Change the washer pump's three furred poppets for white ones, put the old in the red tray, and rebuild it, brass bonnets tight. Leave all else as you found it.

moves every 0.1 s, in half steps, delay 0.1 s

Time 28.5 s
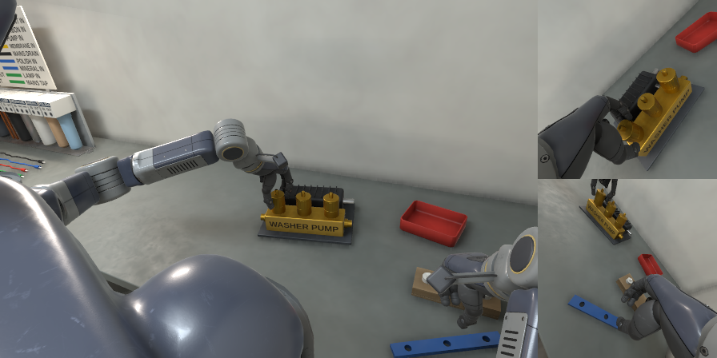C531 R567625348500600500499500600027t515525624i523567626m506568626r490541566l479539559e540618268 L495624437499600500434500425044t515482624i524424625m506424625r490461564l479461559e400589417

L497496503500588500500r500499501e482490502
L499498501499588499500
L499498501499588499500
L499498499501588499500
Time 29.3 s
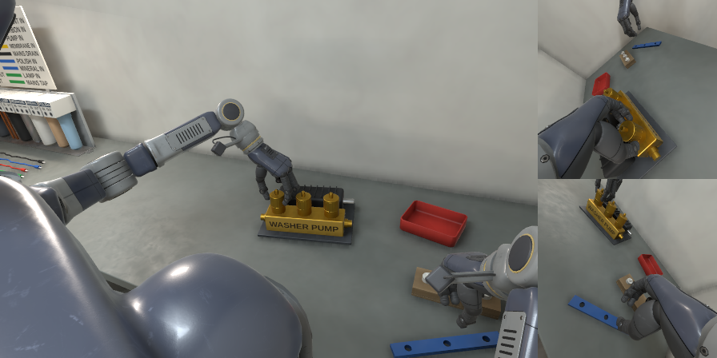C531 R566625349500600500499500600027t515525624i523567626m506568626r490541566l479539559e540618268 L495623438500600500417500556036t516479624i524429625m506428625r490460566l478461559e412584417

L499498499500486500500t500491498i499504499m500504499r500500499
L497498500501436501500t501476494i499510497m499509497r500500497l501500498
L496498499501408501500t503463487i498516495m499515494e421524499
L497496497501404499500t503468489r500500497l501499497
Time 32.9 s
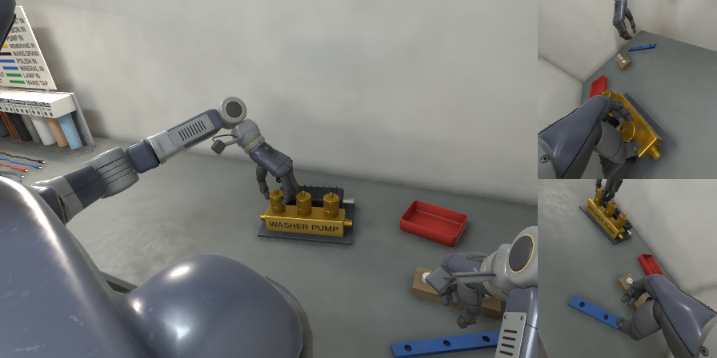C531 R566625349500600500499500600027t515525624i523567626m506568626r490541566l479539559e540618268 L495623438499600500416500555035t515479624i524429626m506429626r490460566l479460559e410584418

Lt501484496i499507498m500507497r500499498l500500498
Lt502472492i498511497m499511496r500500497
L497500497501498501500i499511497m499511496r500500497l501500497
L499500499501464501500i499512497m500512496r500500497l501499497
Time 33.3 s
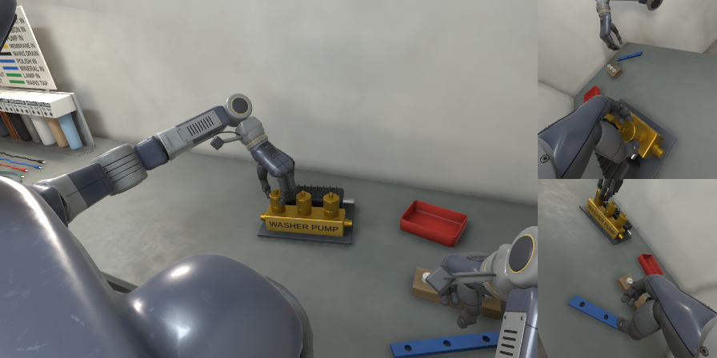C531 R566625349500600500499500600027t515525624i523567626m506568626r490541566l479539559e540618268 L495623438501600500423501563031t515477624i524433625m506432625r490460564l479461558e413583417

L499498499501422501500t502477494i499510498m500511497r500500497e424520502
L497498497500406500500t502479495i498509498m500509497r500500497l500500498
L497498497499410499500t502482495i498507498m500508497r500500497l500500498
L499498499500412500500t503485497i499506499m500507498l500500498
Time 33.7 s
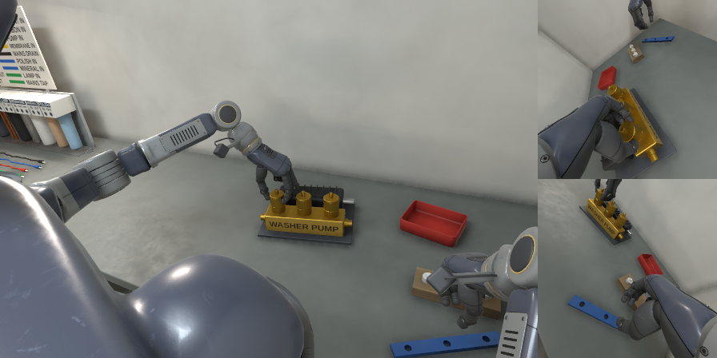C531 R566625348500600500499500600027t515525624i523567626m506568626r490541566l479539559e540618268 L495623438500600500402499521030t514477624i524433625m506432625r490460561l479460555e400586418

L499498499500412500500t503488498i499505499m500506499r500499497l500499498
L497498497500414500500t503489498m500505499l500499498
L497500497500412500500t503490498
L497500497500406500500t503492498i500504499m500505498r500499499l500499499
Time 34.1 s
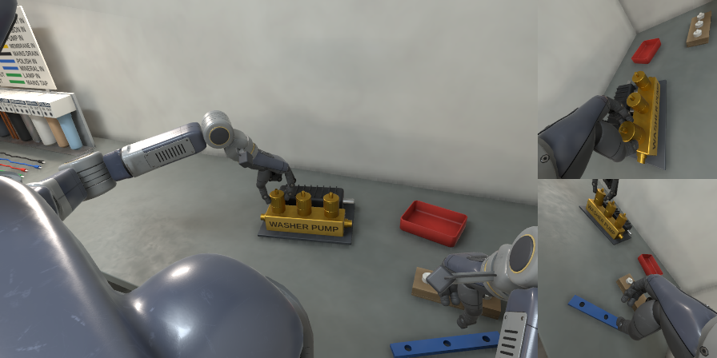C531 R566625349500600500499500600027t515525624i523567626m506568626r490541566l479539559e540618268 L495622438500600500410500457031t514477624i523432625m506430626r490459557l478459552e394585418

L497500497499402501500t503493499
L497500497500396503500t503492499i499506499m500507498r499498499e585484501
L497500497500392503500t503489498i499508498m500509497
L498500496500390503500t502488497e610490484
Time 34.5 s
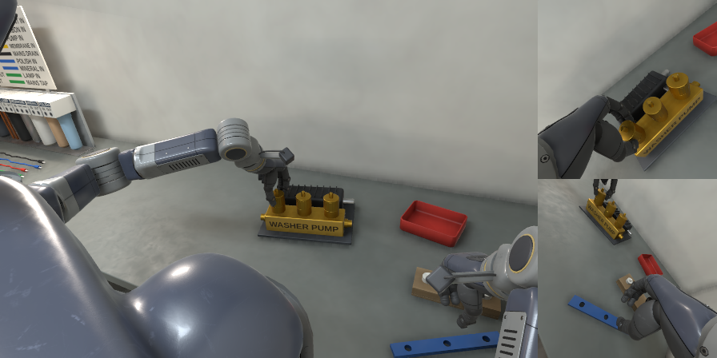C531 R566625349500600500499500600027t515525624i523567626m506568626r490541566l479539559e540618268 L495622438501600500463500407031t515477624i524431626m506430625r490458556l478458551e406583418

L498500496497390503500
L497500494499390501500
L497500494500410503500t501494499i499504499m500504499e588492466
L497500494499454504500t500499500i500501500m500501500
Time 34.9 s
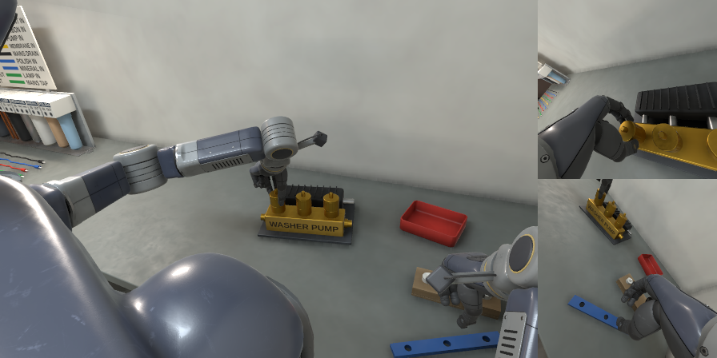C531 R566625349500600500499500600027t515525624i523567626m506568626r490541566l479539559e540618268 L495622438502600500544500410031t515477624i524432625m506431625r490457556l478458551e429582413

L497500494499508501500t500501500i500499500m500499500
L497500494497562500500t500503500i500498500m500498500
L496500496499596501500t500504500i500497500m500497500e414504531
L497500497500608500500t500504500i500495500m500496500r500501502l500501501
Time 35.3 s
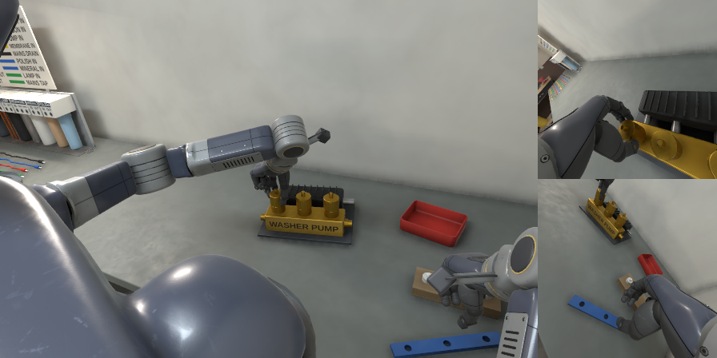C531 R567625348500600500499500600027t515525624i523567626m506568626r490541566l479539559e540618268 L495622438501600500542500409035t515478624i525429626m506428625r490457556l478458551e429582413

L497498497500608500500i499495500r500501504l500502504e396504522
L497498497500608500500i499497500l501503504
L497498500500606500500i499500500r500501506l501501505e410510505
L497496500500598500500e426500502
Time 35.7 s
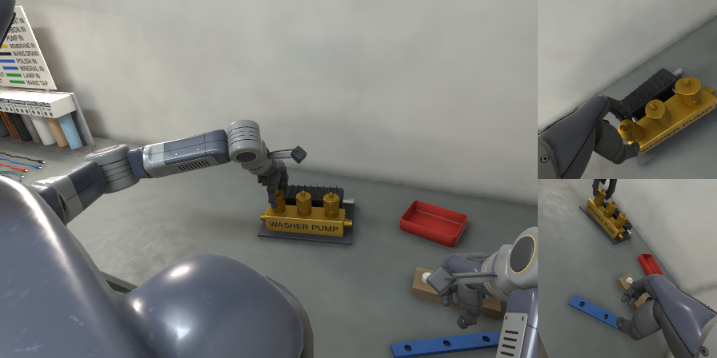C531 R567625348500600500499500600027t515525624i523567626m506568626r490541566l479539559e540618268 L495623437499600500462500408043t515482624i524424626m506424625r490458559l478460554e407583418

L497496500499590499500r500501505l500500503e448494500
L497498503499586499500r500500502
L497498503500584497500r500500502l500500502
L499498501500584497500l501500501
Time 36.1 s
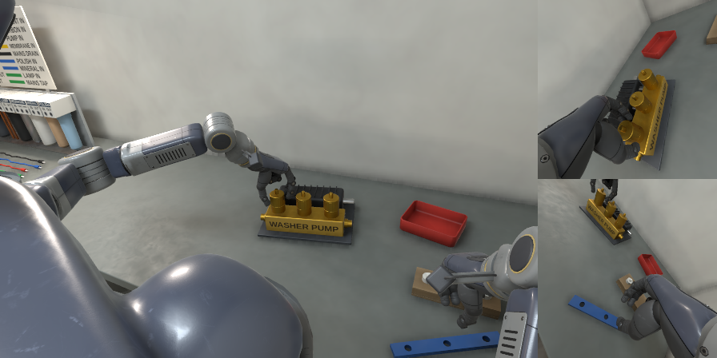C531 R566625348500600500499500600027t515525624i523567626m506568626r490541566l479539559e540618268 L495623437499600500410499456043t515482624i523424626m506424625r490460565l478461558e394583418

L499498501500584500500
L499498499500588500500t500497500i500504500m500504500
L499500499500594500500t500495500i500506500m500505500e569486503
L499500499501598499500i500506500m500505500
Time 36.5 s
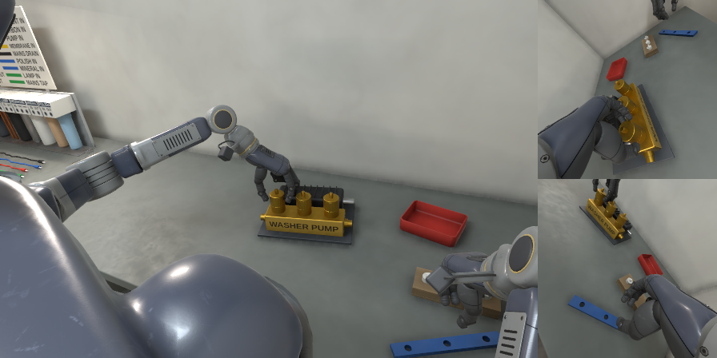C531 R566625349500600500499500600027t515525624i523567626m506568626r490541566l479539559e540618268 L495622438500600499402500519042t515481624i523425626m506425625r490459566l479461559e400586418

L499496499501568499500t500496500i500504500m500505500
Lt500494499i500503499m500503499r500500499
L499500499501470501500t501480495i499508498m500508497r500500497l500500498
L496500499501422501500t502471491i499512496m500511495e425520503
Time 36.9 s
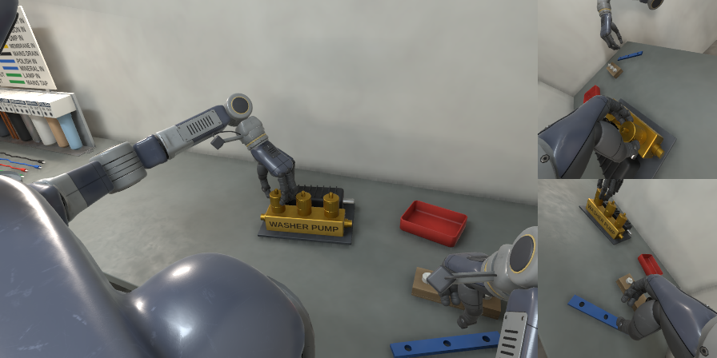C531 R567625349500600500499500600027t515525624i523567626m506568626r490541566l479539559e540618268 L495622438500600500422500563033t516479625i523432625m506431625r490459566l479461559e412582418

L497498497501406499500t502474492i499511497r500500497l501500497
L497496497500410497500i498512497m499512496r500500497e439502500
L499498499499414499500t503477493i498511497l501499498
L500498497500414500500t504479495m499511497r500500497l500500498e480492500
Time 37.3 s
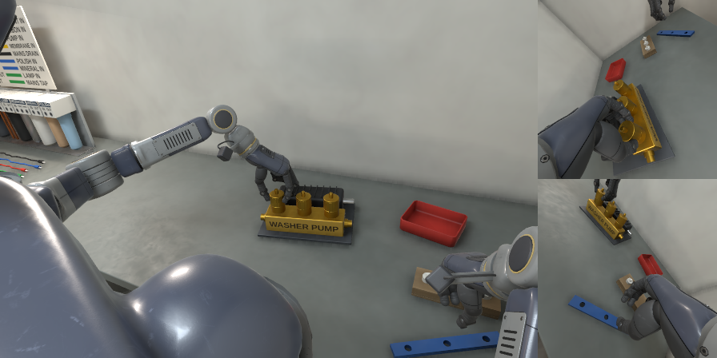C531 R566625349500600500499500600027t515525624i523567626m506568626r490541566l479539559e540618268 L495623438500600500400500505030t514476624i524432625m506430625r490460562l479461556e397585418

L500496497501414501500t504482496i499510498m500510497l500500498
L497498497500414500500t504484496i499508498m500509497r500499497l500500498
L497498497500412500500t504486497i499507498m500507498r500499497l500499498
L498498496501408501500t503490498i499506499m500506499
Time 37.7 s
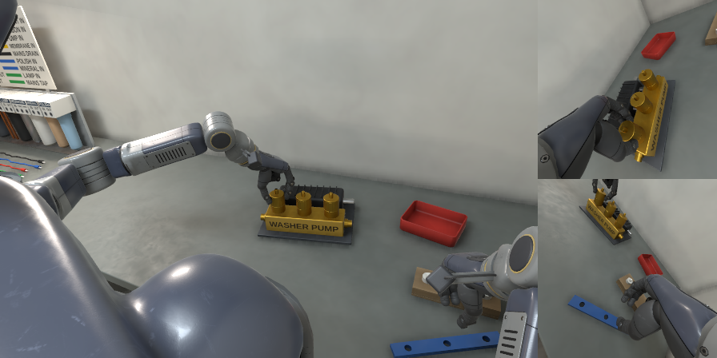C531 R566625349500600500499500600027t515525624i523567626m506568626r490541566l479539559e540618268 L495622438500600499418500443030t515476624i524432625m506430625r490459559l479460553e395583418

L498498496501400501500m500507498r500499498l500499499e579486501
L497498497499394501500l500499499
L497500497499390501500i499508498r500499499e607488486
L498500496500390503500r499499499l500499499
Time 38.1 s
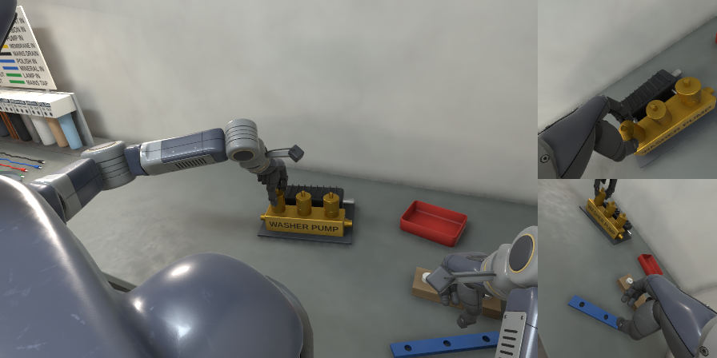C531 R566625349500600500499500600027t515525624i523567626m506568626r490541566l479539559e540618268 L495622438501600499479500402031t516476624i524431626m506429625r490458556l478459552e410580418

L498498496500390503500
L497498494499404501500t501493499i499505499m500504499r500499500e593498464
L497500494500446503500t500498500i500501500m500501500r501500500
L497500494500494503500t500501500i500499500m500499500l500501501
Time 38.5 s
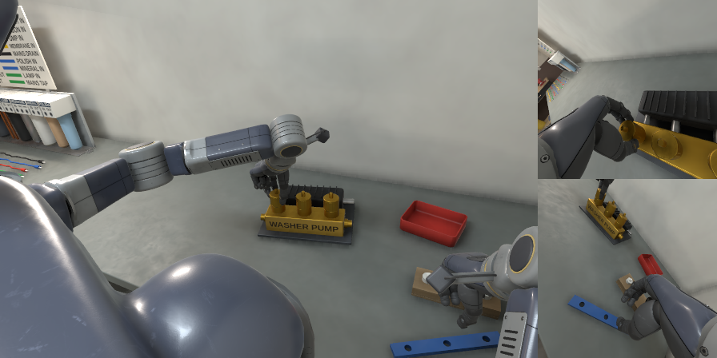C531 R567625349500600500499500600027t515525624i523567626m506568626r490541566l479539559e540618268 L495622438501600500555500417031t516476624i524431625m506430625r490457556l478458551e432580412

L496498496499546501500t500502500i500498500m500498500r500501500
L496500496497582500500t500504500i500497500m500497500e427500530
L497500497500592500500t500505500i500495500m500496500r500501501
L497498500500594500500i499496500r500500503l500500503
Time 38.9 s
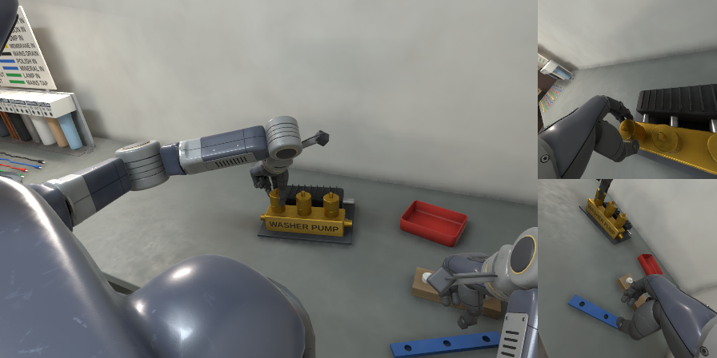C531 R567625348500600500499500600027t515525624i523567626m506568626r490541566l479539559e540618268 L495622438500600500531500405037t515478624i525427626m506427626r490458556l478459552e425579415

L497498500500594500500m501499500r500501504l501501503e408500517
L496498499500594500500i499500500r500501507l502503504
L496498499500594500500l501502503
L497498500499594499500r500500504l501501503e432510499
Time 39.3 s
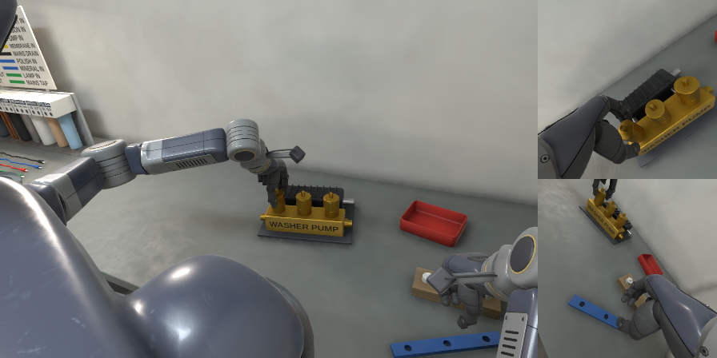C531 R567625348500600500499500600027t515525624i523567626m506568626r490541566l479539559e540618268 L495622438499600500460500408043t515482624i524424626m506424626r490459561l478461555e406580419

L497498500499590499500
L499498501500586497500r500500502l500500502e465504496
L499498501500584497500
L497498503500582500500
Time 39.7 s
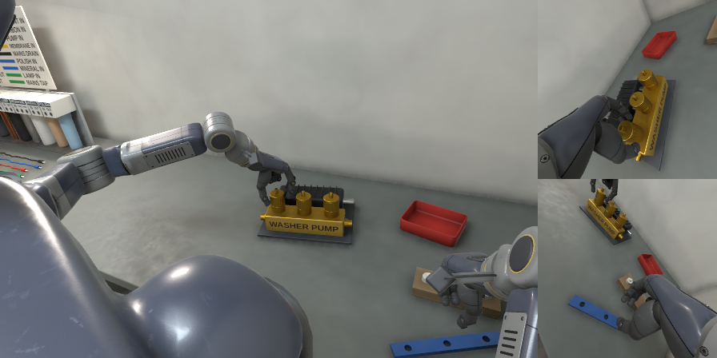C531 R566625349500600500499500600027t515525624i523567626m506568626r490541566l479539559e540618268 L495622437500600500410500456043t515482624i523424626m507424626r490459565l479462558e394582418

L497500500500584500500l500499501
L499500499500588500500t500499500i500502500m500502500
L499500499500592500500t500495500i500506500m500506500e568492501
L499500499500594500500i500507500
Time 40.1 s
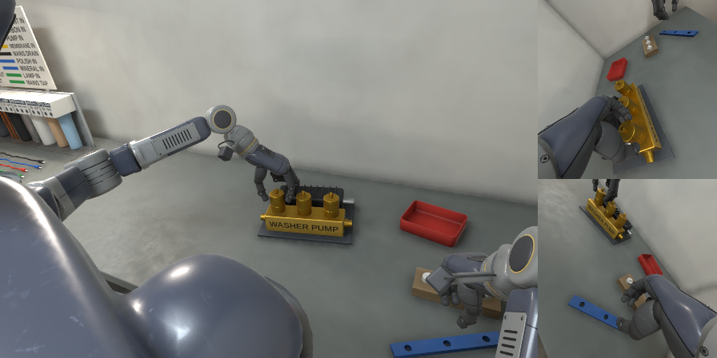C531 R566625349500600500499500600027t515525624i523567626m506568626r490541566l479539559e540618268 L495622438500600500402500519043t515482624i523425626m507425626r490459566l479461560e400585418

L499498499501570499500t500495500m500505500
L500498497501532499500t499500500m500501500
L499498499t500486497i500507498m499506498r500500498l500500499
L497498500t500475493i499512497m499511496r500500497l501500497
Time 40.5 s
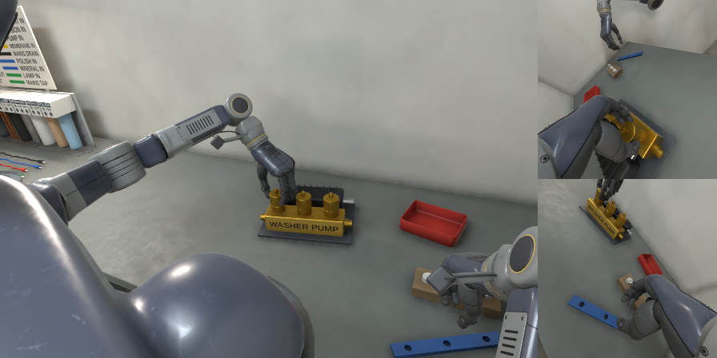C531 R567625349500600500499500600027t515525624i523567626m506568626r490541566l479539559e540618268 L495622438500600499423500564034t517480625i523431626m507431626r490459566l479461560e413581418

Lt501474493i499511497m500511496
L500498500501472501500t500477494r500500497l501499497
L499498501501428501500t499480495m500509497r499500497e429514504
L497498500501406499500t499484496i499507498m499507498l500500498
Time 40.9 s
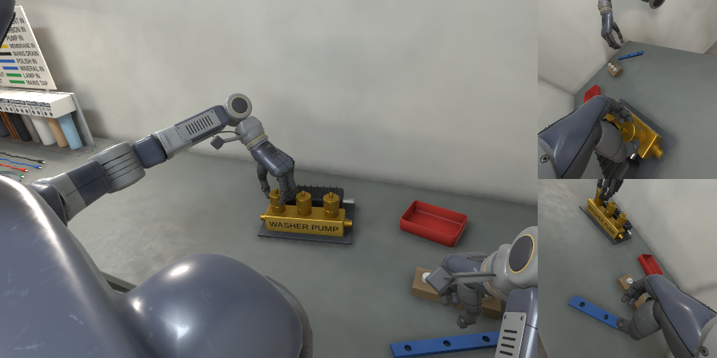C531 R566625349500600500499500600027t515525624i523567626m506568626r490541566l479539559e540618268 L495622438499600500418500557030t517478624i524434625m507432625r491460563l479461557e410582418

L497498500501406499500t500486497i499506498m499505498r500500497l500500498
L497498500501412499500t501489498i499505499l500500498e452486501
L497498500501414499500t502490498i499504499m500505498r500499497l500499498e470482502
L497498500500416500500l500499498
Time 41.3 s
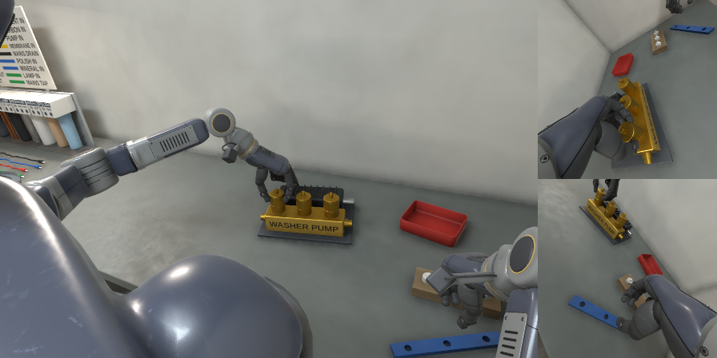C531 R566625348500600500499500600027t515525624i523567626m506568626r490541566l479539559e540618268 L495622438500600500400500492031t515477624i524433625m506431625r490460559l479460554e395583418

L496498499499414499500i499505499r500499498l500499498
L496498499499412499500i499507498m500507498r500499498
L496498499499408501500t502489498m500508498l500499499
L497498497499402501500t502488498i498508498m500509498r499499499e575484503
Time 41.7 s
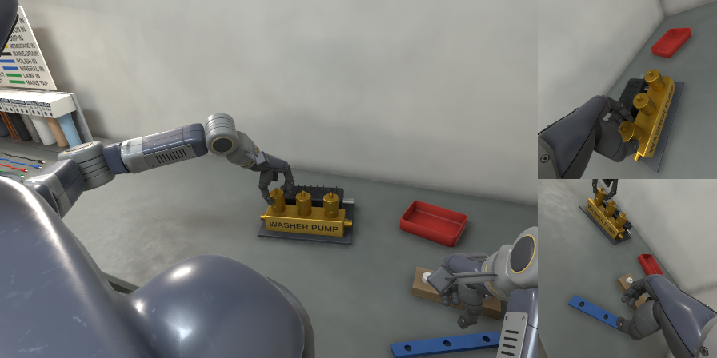C531 R567625349500600500499500600027t515525624i523567626m506568626r490541566l479539559e540618268 L496622438501600500426500433031t516477624i524432625m506430625r490458557l478459551e396580419

L496498496499394501500
L496498496499390501500r500499500
L496500496499390501500t501490498i499507499m499507498e610496478
L494500494499390501500t501491498m499506498
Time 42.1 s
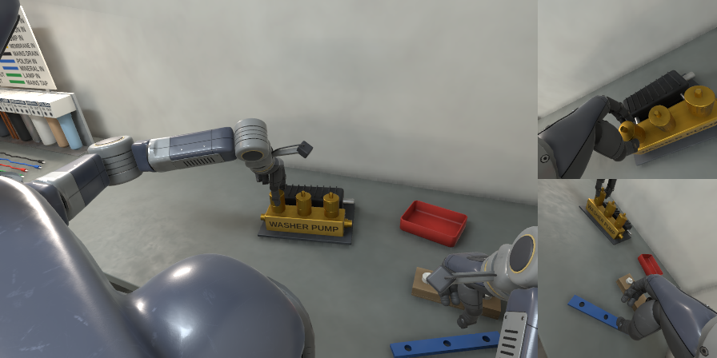C531 R567625349500600500499500600027t515525624i523567626m506568626r490541566l479539559e540618268 L496622438501600500506500400031t517477625i524432625m507431626r490457556l478458551e421577417

L496500493499398501500t500494499i499505499m500504499
L496500493497436503500t500498500i500502500m500502500
L496500493497486503500t500501500i500499500m500499500
L496500493499542501500t500502500i500498500m500498500e465492516
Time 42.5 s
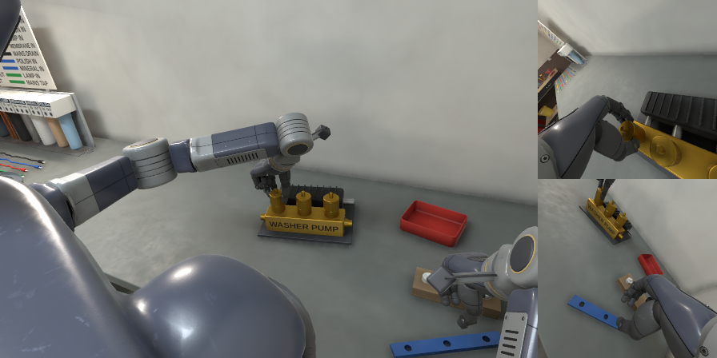C531 R567625349500600500499500600027t515525624i523567626m506568626r490541566l479539559e540618268 L496622439501600501560500420032t517477625i524431626m507430626r490457556l478458551e433578412

L496500493497586500500t500503499i499497499m500497499e423494531
L496500496497606500500t500504500i499497500m500497500e403500532
L497502497499608501500t499504500i500495499m500496499r500502503l501502502
L497500497500608500500m500497500r500502506l500501503e398504516
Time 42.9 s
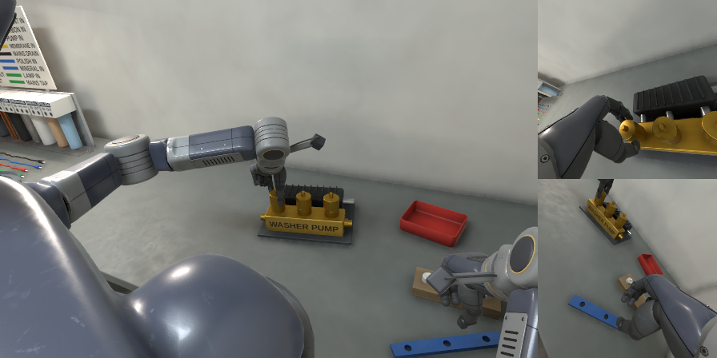C531 R566625348500600500499500600027t515525624i523567626m506568626r490541566l479539559e540618268 L495622438500600500510500401039t517480624i523427626m506426626r490457556l478458551e419577417

L499498499499608499500t498501500i500498500m500499500r500502506l500502505
L499498499499600499500r500500502e419510500
L497498500500592497500r500500502l500500502e438498498
L497498500500588497500r500500502l501500502
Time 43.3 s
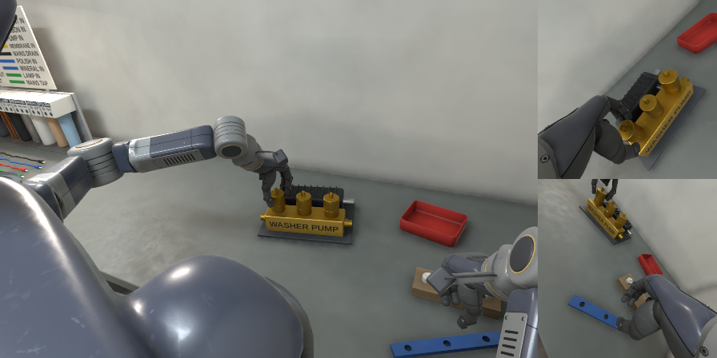C531 R566625349500600500499500600027t515525624i523567626m506568626r490541566l479539559e540618268 L495622438499600500435499424044t515483624i524424626m506424626r490460562l478460556e399578419

L497498500499582499500r500501503
L499498501500580500500r500500502l500500502
L499498501500582500500r500500502l500500502
L499498499500586500500e541512501
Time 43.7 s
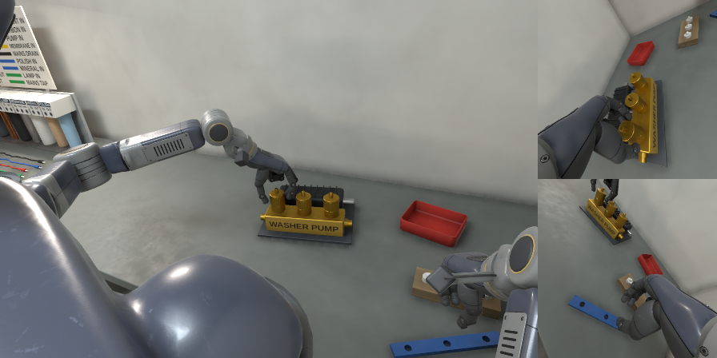C531 R566625349500600500499500600027t515525624i523567626m506568626r490541566l479539559e540618268 L495622438499600500402499478044t515483624i523424626m506424626r490460565l479460558e394581418

L499500499500590500500t500495500i500506500m500505500
L499500499501596499500
L498500496500586497500t500495500i500506500m500506500
L500498497500548500500t500500499i500501500m500501500
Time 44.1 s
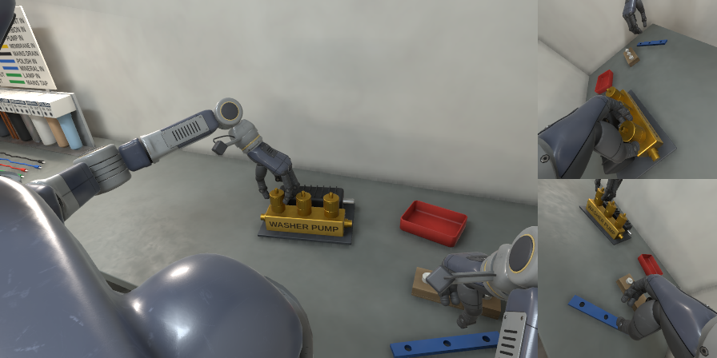C531 R566625349500600500499500600027t515525624i523567626m506568626r490541566l479539559e540618268 L495622438500600500411500545037t515479625i523428626m506428626r490460566l478460559e406582418

L499498499501498501500t500493499i500503499m500503499r500500499e501492501
L497498500503446500500t501482496i499508498m500507497r500500497l500500498e441506504
L496498499501412499500t502471492i499513496m499512495l501500497
L497496497499408499500t503470491i498513496m499512496r500500497
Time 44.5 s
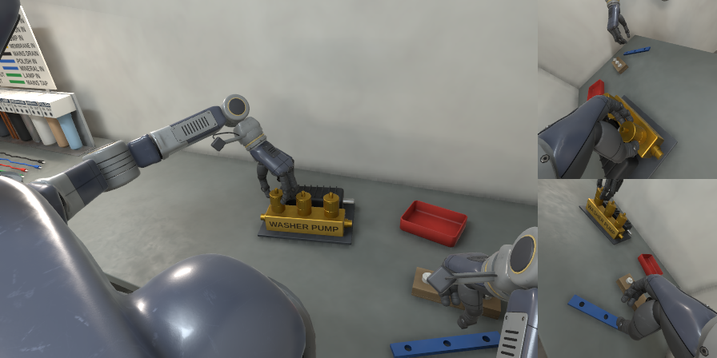C531 R567625349500600500499500600027t515525624i523567626m506568626r490541566l479539559e540618268 L495622438499600500412499547032t514478624i524432625m506431625r490460565l478460559e406581419

L497496497499414499500t504472492i498514496m500513496r500500497l501499498e449486501
L500496497500418500500t505476493i498513497m500512496r500500497l500500498
L500496497500418500500t505479494i499512497m500510496r500500497l500500498e487484502
L498496496500418500500t504484496i499508498m500507497r500500497l500500498
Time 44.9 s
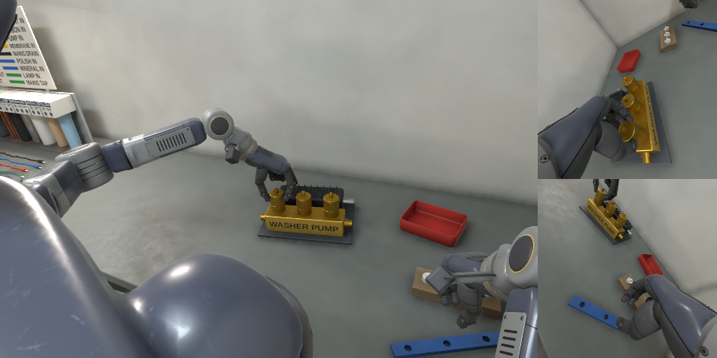C531 R566625349500600500499500600027t515525624i523567626m506568626r490541566l479539559e540618268 L495622438500600500402500482030t513476624i524432625m506431625r490460561l479460555e394580419

L498498496500416500500t504488497i499507498m500506498l500499498
L498498496501412501500t504490498i499506499m500505499r500499498l500499498
L498498496501406501500t504491498i499507498m500507498l500499498e565482504
L498498496501398501500t503489498i498509498m500508498r499499499
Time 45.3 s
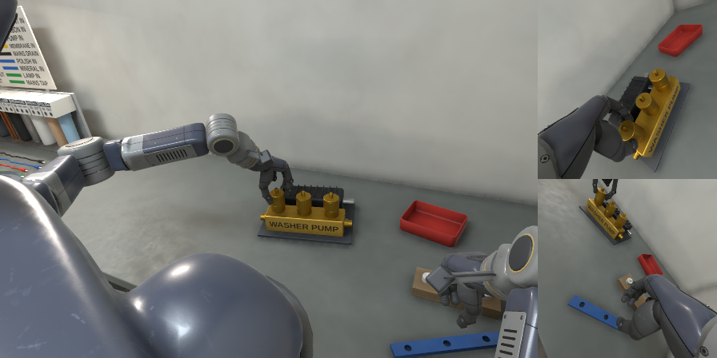C531 R566625349500600500499500600027t515525624i523567626m506568626r490541566l479539559e540618268 L495622438500600499432500426031t514476624i524431625m506430625r491460558l479459553e398577419

L500498497500392503500r499499499l500499499e602490492
L500498497499390501500t503487497m500509497
L498498496500390503500i499510498r500499499e613500472
L498498496500390503500m500508498r500498499
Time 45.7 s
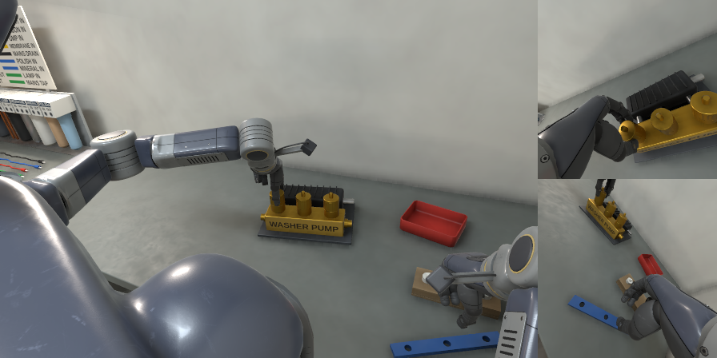C531 R566625349500600500499500600027t515525624i523567626m506568626r490541566l479539559e540618268 L495622438501600500506499400031t515476624i524431625m506431625r490458557l478458551e418575418

L497498494500414503500t501493499i499505499m500504499r500499500
L497498494499458501500t499500500i499500500m500500501r500501500
L497498494499512501500t499502500i499498500m500498500e497494503
L497498494500560500500t500503500i500498500m500498500r500501500
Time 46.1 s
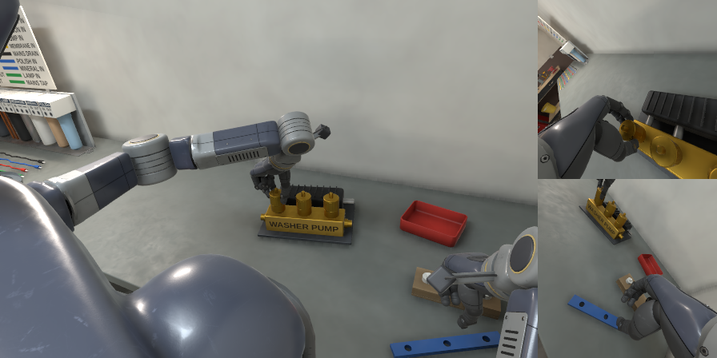C531 R567625349500600500499500600027t515525624i523567626m506568626r490541566l479539559e540618268 L495622438501600500561500421032t515477624i524430626m506430626r490458556l478458551e434576412

L497500497500586500500t500504500i500497500m500497500e426498528
L499500499500594500500t500504500i500496499m500497499r500501502l500501501
L499498499500596500500m500497499r500501504l501502505e410496522
L496498499500594500500l500501503
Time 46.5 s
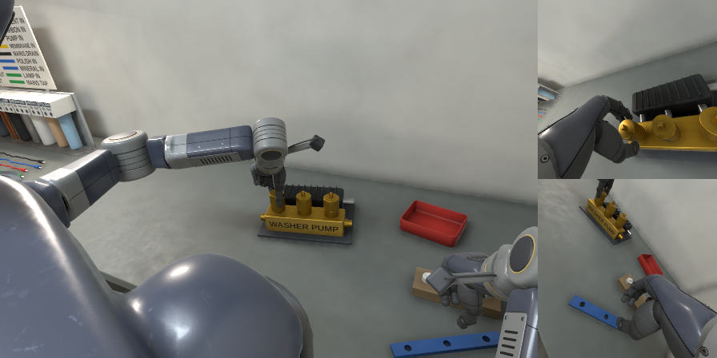C531 R566625348500600500499500600027t515525624i523567626m506568626r490541566l479539559e540618268 L496622438500600500499500400042t515481624i524425625m506425625r490459558l478459552e414575419

L496498499500594500500r500500506l501502503e412508507
L497498500499594499500i500501500l501502503
L496498502500590497500r500500504e433514497
L497498500501586499500l500500502e450504497
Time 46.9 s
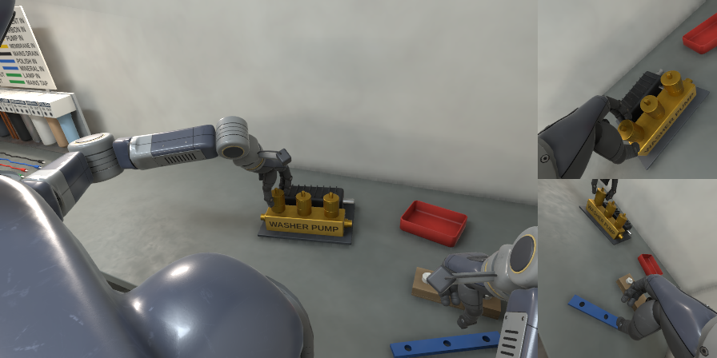C531 R566625348500600500499500600027t515525624i523567626m506568626r490541566l479539559e540618268 L495622437499600500439499420043t515482624i524424625m506424625r490460563l479461556e400576420

L499498501500582500500r500500502
L499498501499580499500l500500501e491514497
L499500501499580499500l500500501
L497498500501582499500
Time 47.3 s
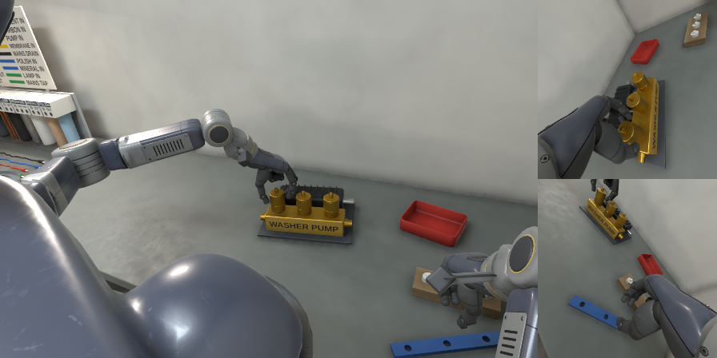C531 R566625348500600500499500600027t515525624i523567626m506568626r490541566l479539559e540618268 L495622438500600500402500480043t515482624i524425625m506424625r490460566l479461559e394579419

L499500499501586499500t500499500
L499500499500588500500t500495500i500504500m500504500
L499500499501592501500e585484498
L498498496501570499500t500495500i500504500m500504500
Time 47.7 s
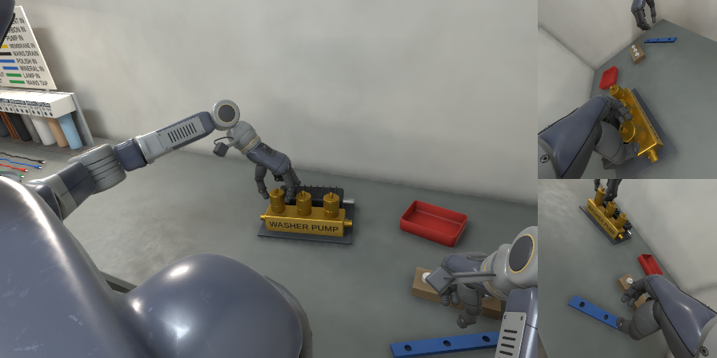C531 R566625349500600500499500600027t515525624i523567626m506568626r490541566l479539559e540618268 L495622438500600499407500536040t515481624i524426625m506425625r490460566l478461559e403582419

L500496497501532499500t500501500i500503500m500504500
Lt500499500i500501501m500501501
Lt500488498i500503500m500503499r500500499l500499499
L497500500t501473493i499509498m500509497r500500497l501499498
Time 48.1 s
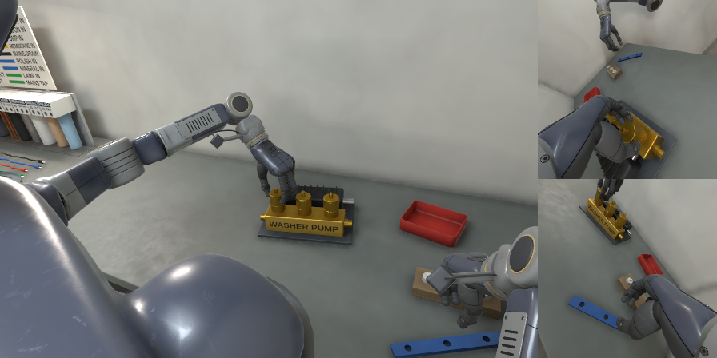C531 R566625349500600500499500600027t515525624i523567626m506568626r490541566l479539559e540618268 L495622438500600500423501564036t516481625i524430625m506430625r490460566l478461559e412579418

Lt503464487i498515495m500514494l501499497
L500498497500490500500t501475492i499509497m500510496r500500497
L500498497500452500500t500479494i499507498m500508497r500500497l500500498
L500498497500414500500t500481494r500500497l500500498e419512503
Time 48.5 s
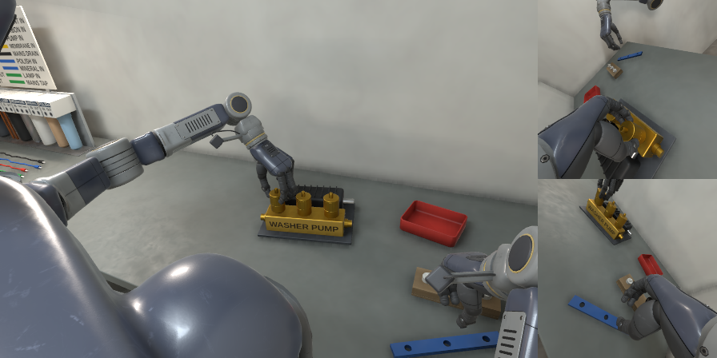C531 R566625349500600500499500600027t515525624i523567626m506568626r490541566l479539559e540618268 L495622438500600500421500561030t516476624i523432625m506431624r490460563l479460556e411580418

L500498497500406500500t501482495i499505499m500507498r500500497l500500498
L499498499501412499500t501483496m500506498r500500497l500499498
L499498499501416499500t502484496i499505499l500499498
L499498499499418499500r500499498l500499498
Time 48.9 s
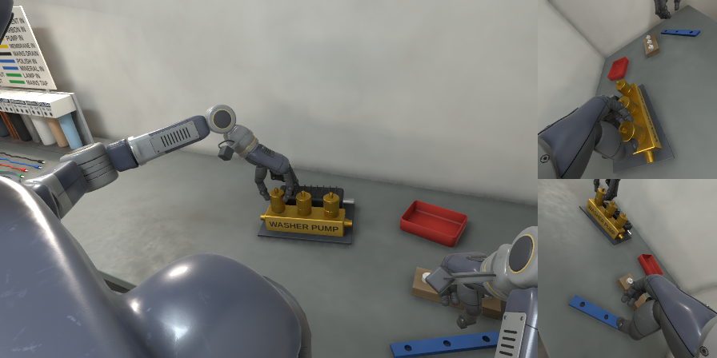C531 R566625348500600500499500600027t515525624i523567626m506568626r490541566l479539559e540618268 L495622438500600500400500501030t515476624i523432625m506430624r490460559l479460554e396580419

L499498499499420499500r500499498l500499498
L499498499500418500500t502483495i499506498m499508497
L499498499499414501500
L499498499497408500500t503481495i499509498m500510497r499499499e560482504
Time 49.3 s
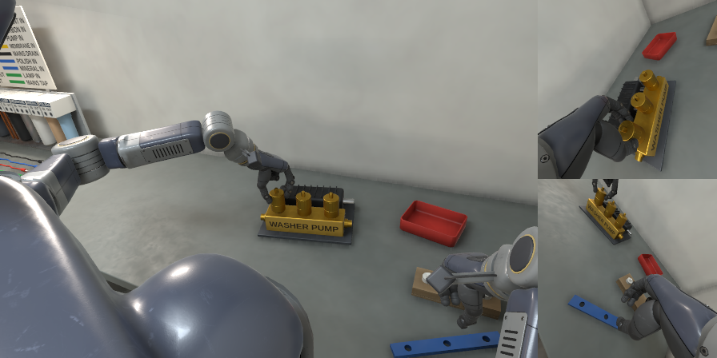C531 R566625349500600500499500600027t515525624i523567626m506568626r490541566l479539559e540618268 L495622438500600500418500442030t515475624i523431625m506429624r490459557l478458551e394575419

L499498499500400500500t503478493i499511497m500512496
L499498499500394500500t503477493i499512497m500513496r499498499e600488494
L497498497500392500500t502475493i498513497m499515496
L496498499499390501500e610502475
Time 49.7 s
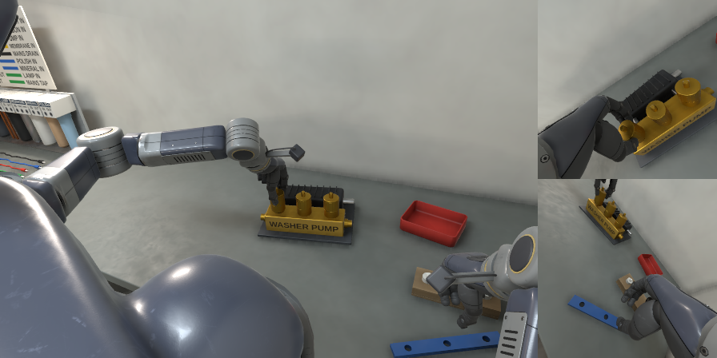C531 R567625349500600500499500600027t515525624i523567626m506568626r490541566l479539559e540618268 L495622438500600500479500402030t516475624i524431625m506429624r490458556l478458551e410572419

L496498499499390501500t502477493i498512497m500513496
L496500496499404501500t501485496i499508498m500508497e593506464
L494500494499446501500t500496499i500502499m500502499
L494500494497496500500t500501500i500499500m500499500
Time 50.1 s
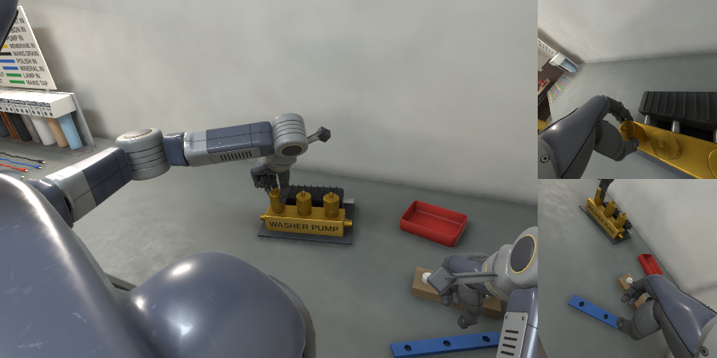C531 R567625349500600500499500600027t515525624i523567626m506568626r490541566l479539559e540618268 L496621438500600501556501417030t517475624i523431625m506430625r489457556l478458551e432573413

L496500496499552499500t499502500i500498500m500498500e452494521
L496500496499594499500t499503500i500497500m500497500
L496500499500608500500t499506500i500496500m500496500r500501501l500500501e397494532
L499500499500608500500t499505500m500496500r500502504l500502504
